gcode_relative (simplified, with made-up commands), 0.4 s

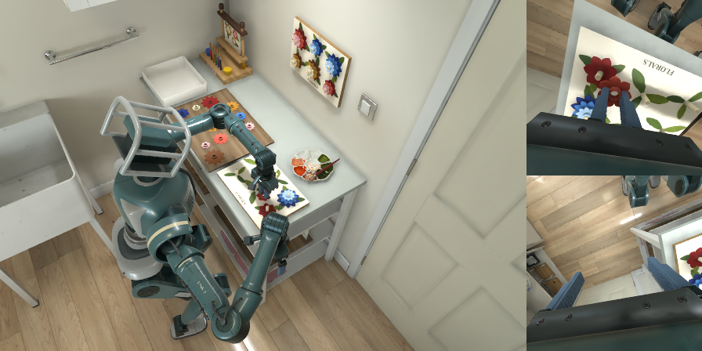R 330 -337 183, 0 1 -100, -1 100 1, 110. L 428 -35 101, -1 -1 -100, -32 95 0, 20. Base. Camera 56 -840 1335, 26 57 -78, 92 -39 2

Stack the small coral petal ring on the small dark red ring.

T2 G91 G1 X2.8 Y-31.7 Z-15.2 A0.1 B-0.3 C-4.8 S16.1
